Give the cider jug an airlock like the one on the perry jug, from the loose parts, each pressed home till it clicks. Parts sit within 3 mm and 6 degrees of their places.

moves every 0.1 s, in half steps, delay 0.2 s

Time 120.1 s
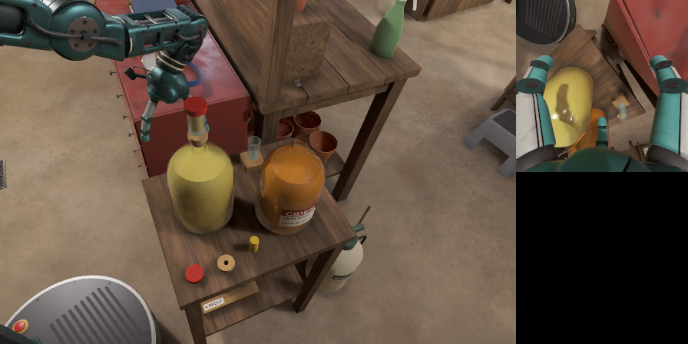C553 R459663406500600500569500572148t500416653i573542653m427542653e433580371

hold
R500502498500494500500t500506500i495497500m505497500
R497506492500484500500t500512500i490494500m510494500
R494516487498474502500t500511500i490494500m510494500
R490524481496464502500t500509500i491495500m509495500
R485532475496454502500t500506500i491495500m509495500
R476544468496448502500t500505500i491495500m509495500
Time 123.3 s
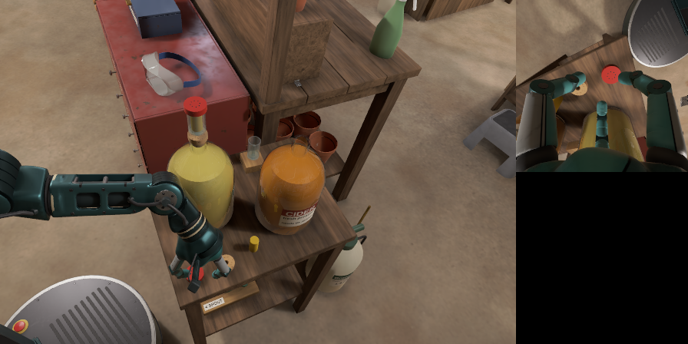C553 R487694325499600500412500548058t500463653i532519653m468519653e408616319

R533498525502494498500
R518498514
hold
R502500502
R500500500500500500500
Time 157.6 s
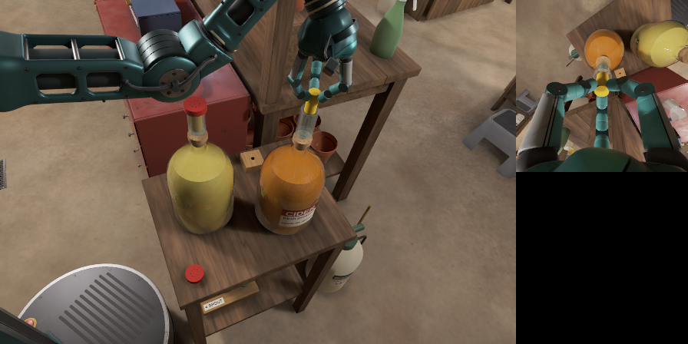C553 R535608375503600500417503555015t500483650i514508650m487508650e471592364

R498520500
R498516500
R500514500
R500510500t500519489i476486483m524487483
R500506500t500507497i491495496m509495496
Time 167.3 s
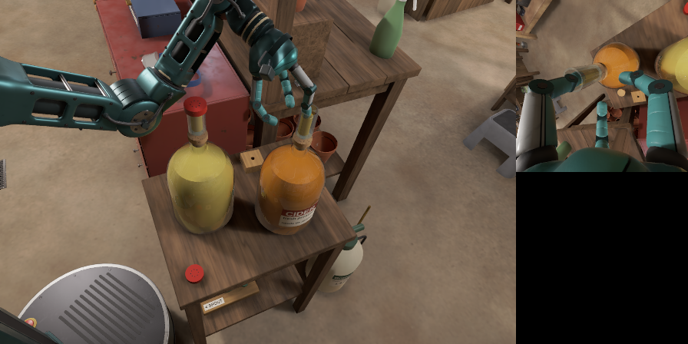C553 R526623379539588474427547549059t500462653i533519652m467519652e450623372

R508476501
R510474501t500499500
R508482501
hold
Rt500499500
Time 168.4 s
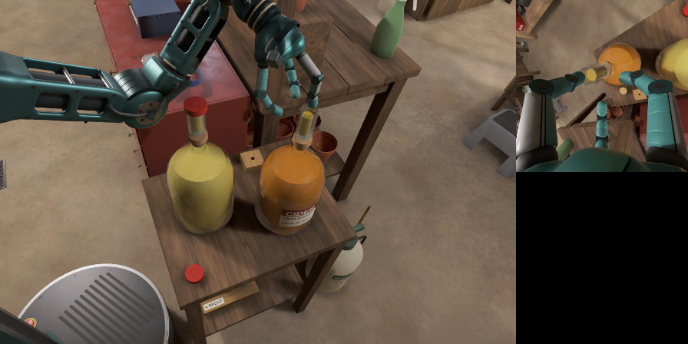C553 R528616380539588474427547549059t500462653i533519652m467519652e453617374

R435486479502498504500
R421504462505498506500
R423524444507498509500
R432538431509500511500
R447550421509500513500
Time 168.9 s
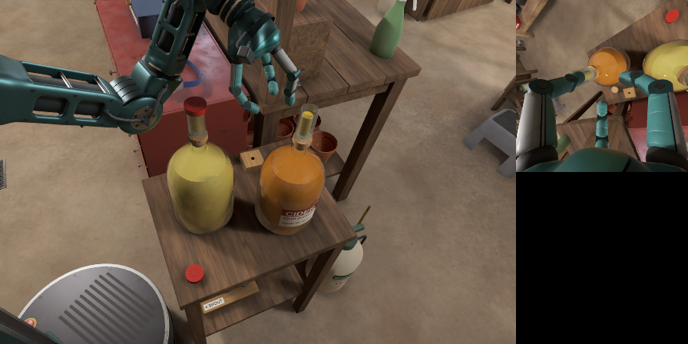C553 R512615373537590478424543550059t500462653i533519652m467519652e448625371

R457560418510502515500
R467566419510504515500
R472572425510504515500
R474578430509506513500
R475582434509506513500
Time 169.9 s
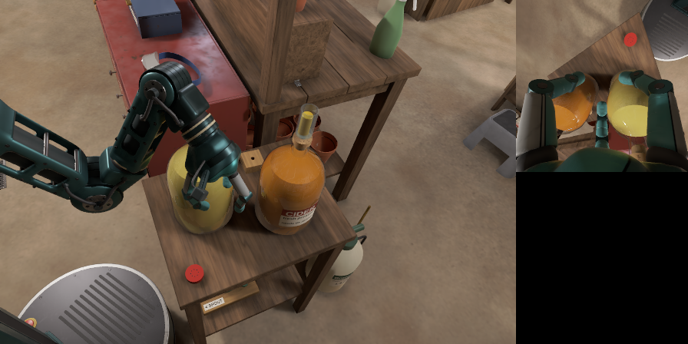C553 R494653337515599492422516560059t500462653i533519652m467519652e431649340

R473596459505506510500
R472596463505506510500
R471596471505506508500
R470596479505504508500
R468592487503504508500
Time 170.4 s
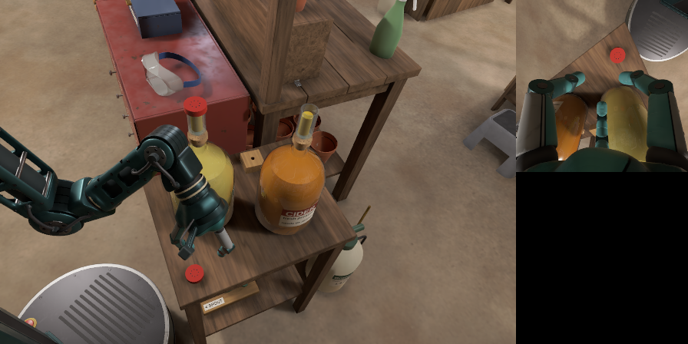C553 R487678327506600497424506565059t500462653i533519652m467519652e414656332

R471580493503504506500
R478566498502502504500
R484546500502500504500
R488530501
R494516501
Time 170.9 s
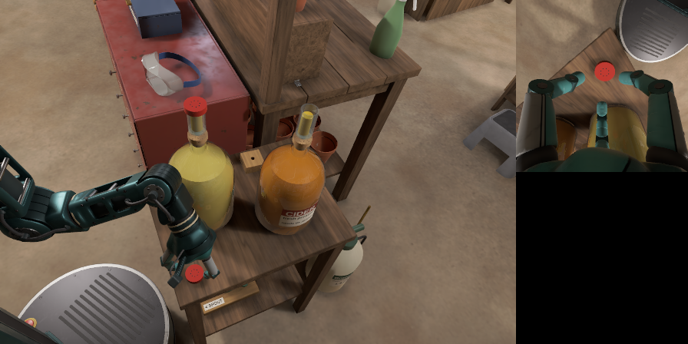C553 R480697326500600500425500566059t500462653i533519652m467519652e404657331

R498506500
hold
hold
R500510500
R500524498
R500536498
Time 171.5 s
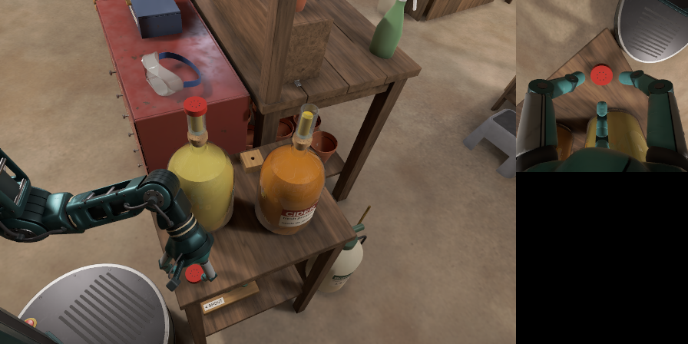C553 R479699326500600500425500566059t500462653i533519652m467519652e402657330

R502540498500502500500
R502536498
R500528500500500500500
R498520500
R498514500
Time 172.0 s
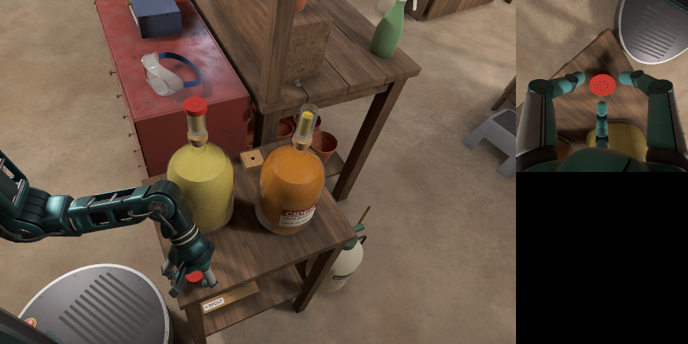C553 R479708325500600500426500567059t500462653i533519652m467519652e401658330

R500506500
hold
hold
Rt500506500i496497500m504497500
Rt500511500i491495500m509495500
Rt500512500i490494500m510494500
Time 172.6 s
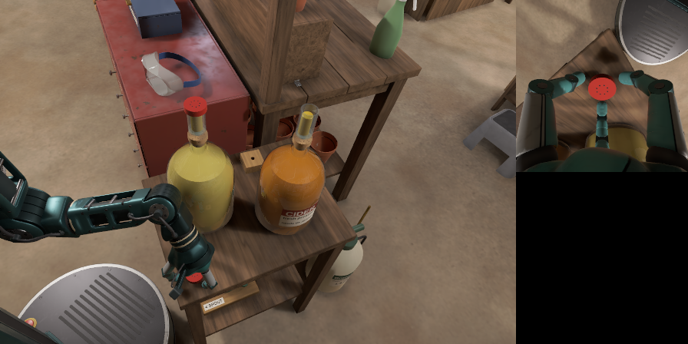C553 R479710325500600500425500567059t500462653i533519652m467519652e401658330

Rt500512500i490494500m510494500
Rt500506498i493496498m507496498
Rt500517492i479488489m521488489
Rt500527485i467481478m534481477
Rt500530483i464479474m536479474
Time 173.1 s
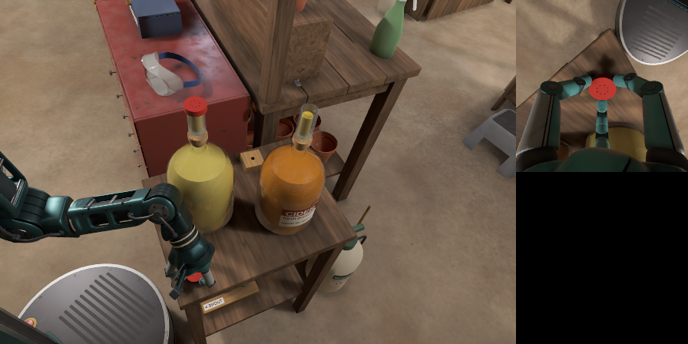C553 R479710325500600500425500567038t500474652i524514652m476514652e401658330

Rt500528484
hold
Rt500527485
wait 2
R500488500
R502474500
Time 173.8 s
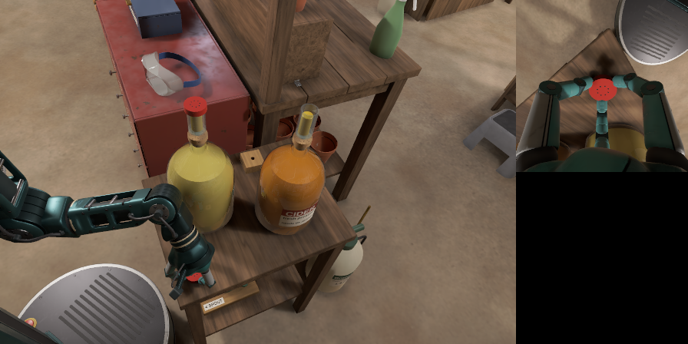C553 R479710325500600500425500567036t500475651i524514652m476514652e401658330

R510454503
R519440504
R531424509500498500500
R543414511
R552408512500498502500
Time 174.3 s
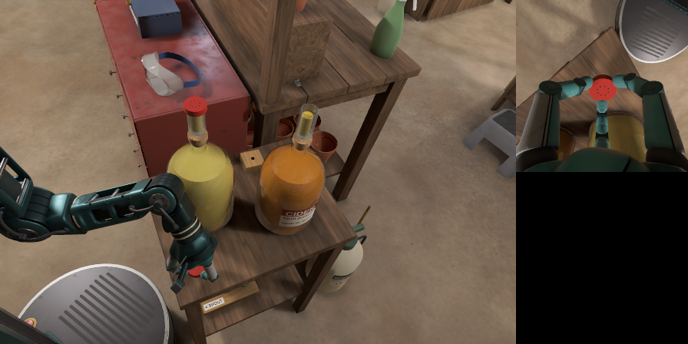C553 R483698326500600500425500566036t500475651i524514652m476514652e406657331

R556406512500496502500
R558406514
R560406516502496500500
R560408518
R558410518
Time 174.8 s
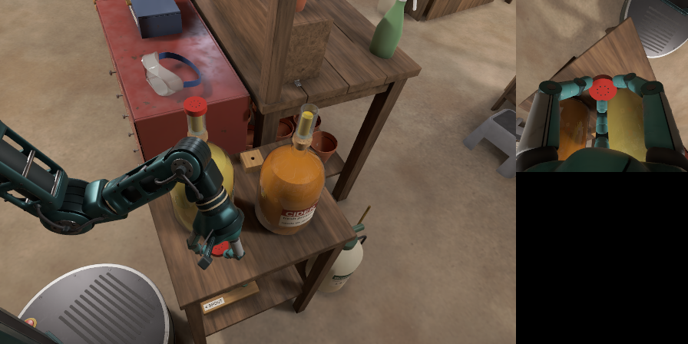C553 R495676329500600500424499565036t500475651i524514652m476514652e423653333

R560408518500498500500t500527486i464481475m536480475
R560408520500496500500i464481475m536480475
R560408520502496500500i464481475m537481475
R561408522i464481475m537481475
R559408524502498500500i464481475m537481475
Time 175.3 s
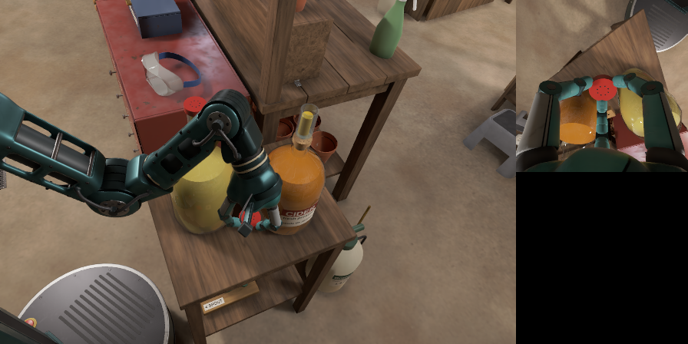C553 R512650334499600501422499562036t500475651i524514652m476514652e451637338

R557410526i463481475m537481475
R556410530500498500500i463481475m537481475
R552410537i463481475m537481475
R547410545i463481475m537481475
R542412552502502500500i463481475m537481475
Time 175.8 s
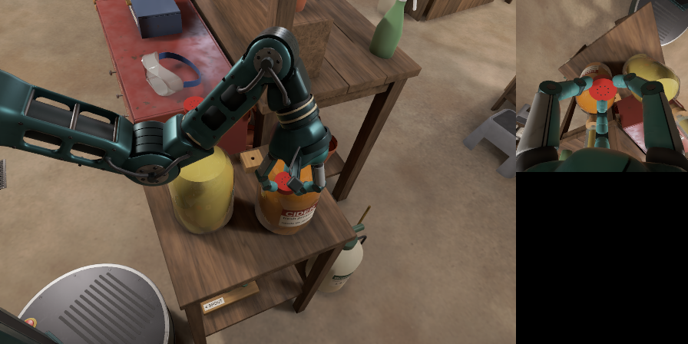C553 R527626342499600502421498561036t500475651i524514652m476514652e468615343

R531418567502504500500i463481475m537481475
R523428578500504498500i463481475m537481475
R516444589500506498500i463481474m537481474
R510460591500506500500i463481474m537481474
R505478584500506500500i463481474m537481474
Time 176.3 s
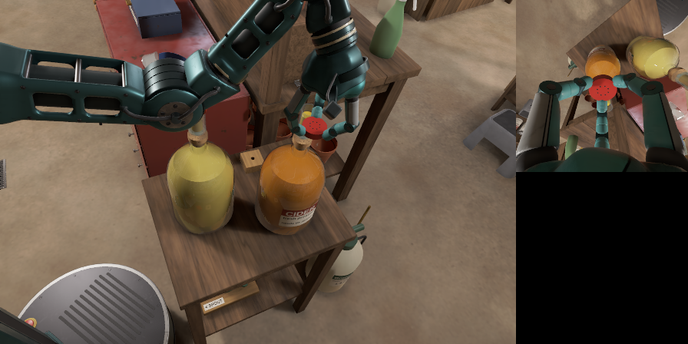C553 R535607359499600502423497564036t500475651i524514652m476514652e475592354

R504494570500504498500i463481474m537481474
R501502550500504498500i463481474m537481474
R500504534i463481474m537481474
R500502516i463482474m537481474
R501502506i463482474m537482474
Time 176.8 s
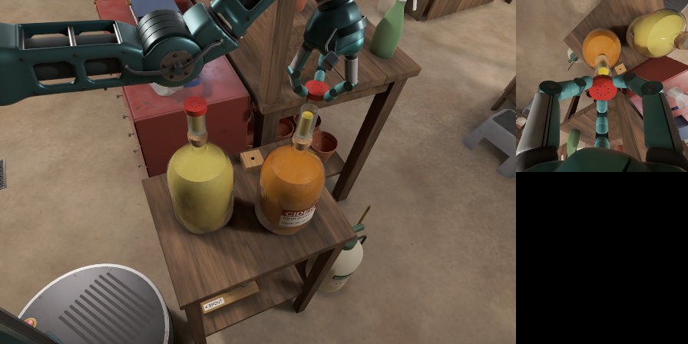C553 R536605376499600502425498567036t500475651i524514651m476514652e473582364

Ri463482474m537482474
Ri463482474m537482474
R500502500i463482474m537482474
R498508496t500526486i463482474m537482474
R497516492i463482474m537482474
R497526492i463482474m537482474
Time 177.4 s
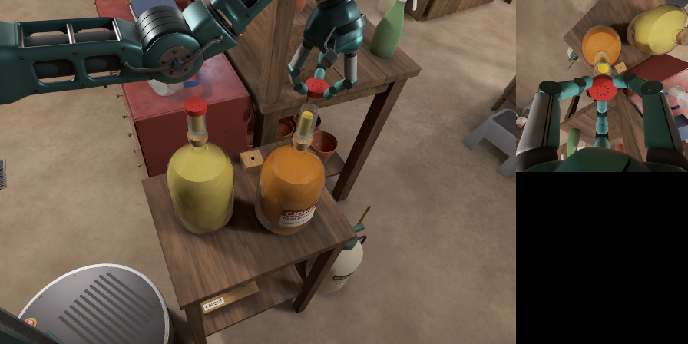C553 R536605376499600502425498567036t500475651i524514651m477514651e473583364

R499530494i463482474m537482474
R499530494498500500500i463482474m537482474
R497524494i463482474m537482474
R498520498i463482474m537482474
R500514500i463482474m537482474
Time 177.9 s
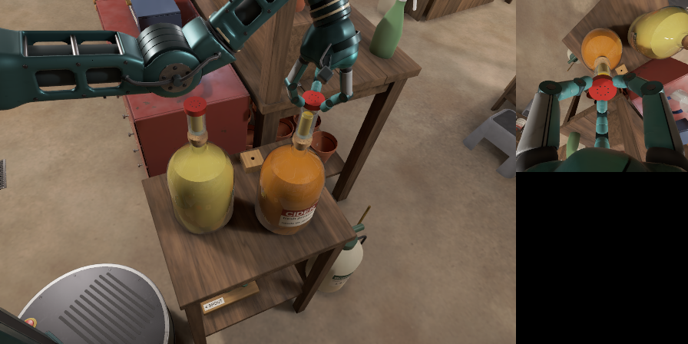C553 R536612374499600501425498567036t500475651i524514651m477514651e472590363

R500512500i463482474m537482474
R500512500i463482474m538482474
R500516500i463482474m538482474
R500518500i463482474m538482474
R500520500i463482474m538482474
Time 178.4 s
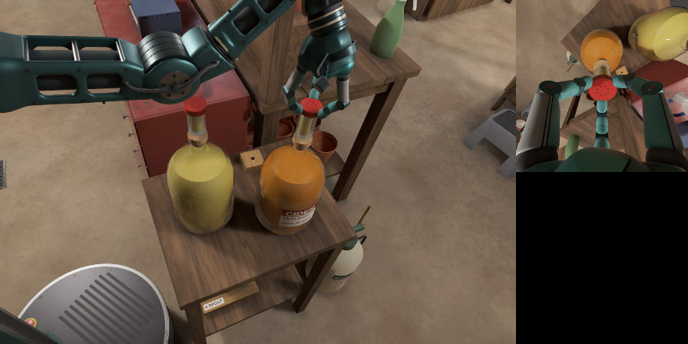C553 R536616374499600501425498567036t500475651i524514651m477514651e471592363

R500518500i462482474m538482474
R498520500t500526487i463483475m538482474
R500524500i463483475m537482475
Ri463483475m538482475
Ri463483476m537483475
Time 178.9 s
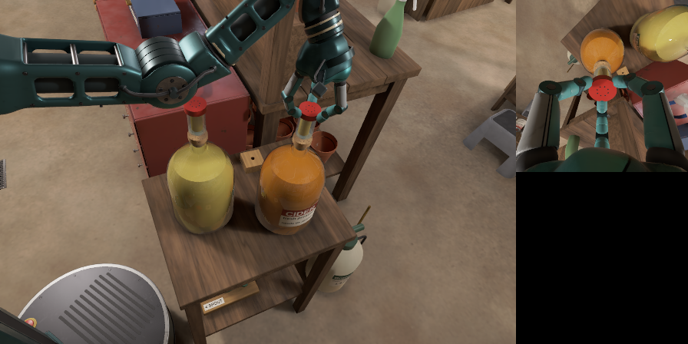C553 R536618374500600502425499567036t500475651i523513651m476514651e471594363

Rt500528485i465480477m535480476
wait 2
R500514500
R500506500t500525487i468481480m533481479
R500500500t500520491i474485486m527485485
R500498500t500513495i483490492m518490492
R500498500t500504499i493496498m506496498
R500498500t500500499i499500500m501500500
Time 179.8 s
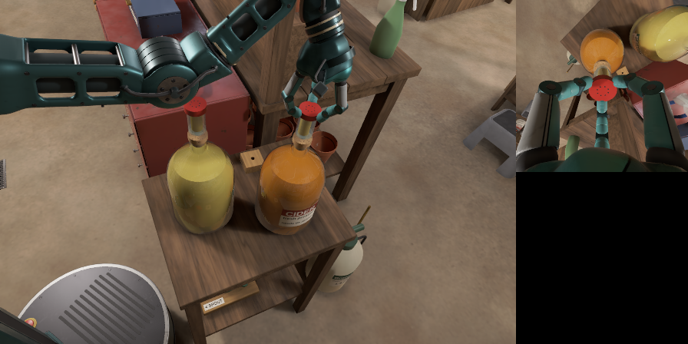C553 R536618374499600501425498567036t500475651i524514651m476514651e471594363

Rt500499500i500500499m499500500
Rt500499499i501500499
Rt500499499i501501499m499501499
Rt500497500i502501500m498501500
Ri502501500m497502500
R500498500t500497500i502501500
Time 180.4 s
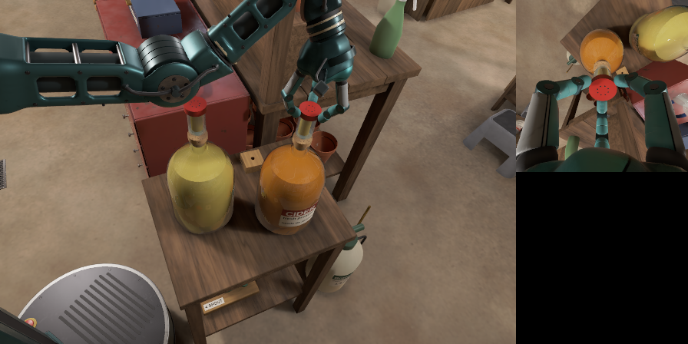C553 R536617374499600501425498567042t500472651i526515651m474515652e471593363

R500488500t500491501i507504501m493504501
R500476500t500485501i512507501m489507500
R499462494t500481501i516509501m485509500
R498450484t500481500i517510500m483510500
R498438468t500487500i512507500
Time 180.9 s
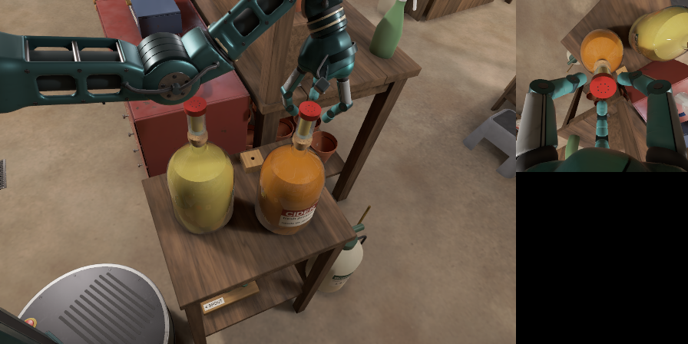C553 R536615374499600501425498567060t500462652i533519652m467519652e472592363

R499434456t500493500
R499440454
R498450462
R497466472
R498476482
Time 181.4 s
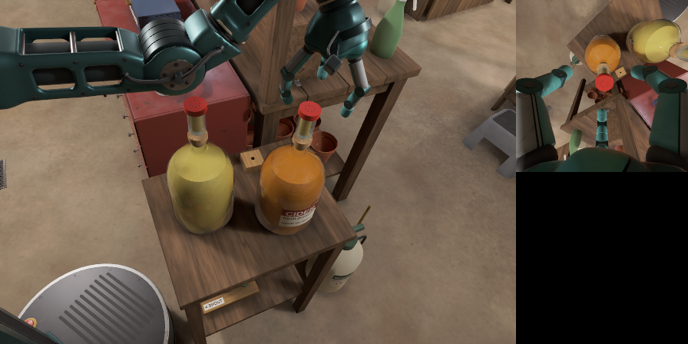C553 R535599365499600501425498567098t500442652i550529652m450529652e475582358

R499488490
hold
hold
hold
hold
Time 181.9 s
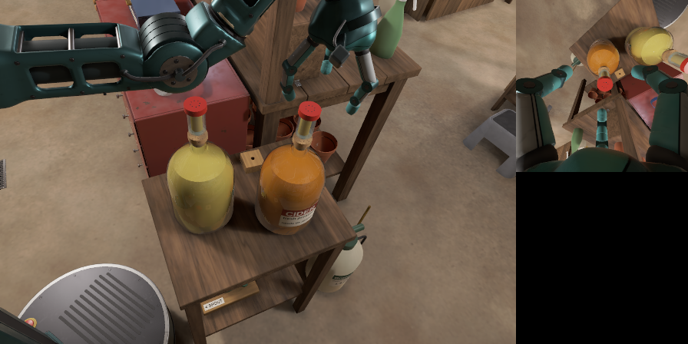C553 R535595362499600501425498567099t500442652i550529652m450529652e476581357

hold
hold
hold
hold
hold
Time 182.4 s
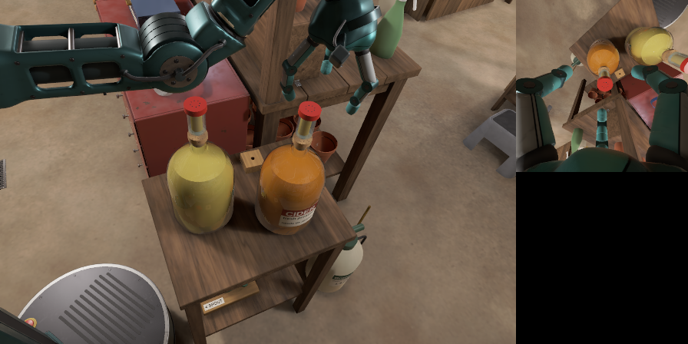C553 R535595362499600501425498567099t500442652i550529652m450529652e476581357

hold
hold
hold
hold
hold
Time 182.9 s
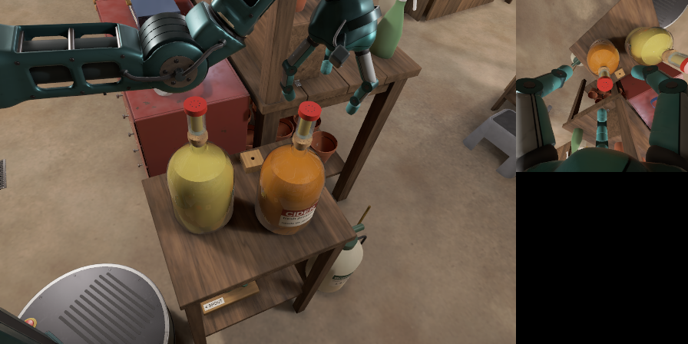C553 R535595362499600501425498567099t500442652i550529652m450529652e476581357

done
